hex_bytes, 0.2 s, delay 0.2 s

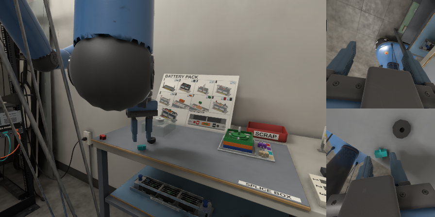R -66 205 532, 0 100 0, 94 0 33, 36. L -391 84 942, 0 100 0, 94 0 -33, 94. Base. Camera 261, 1 20 98, 100 -3 0

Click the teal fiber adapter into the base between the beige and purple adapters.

8028008358008008009EB800800800800800800000800800800
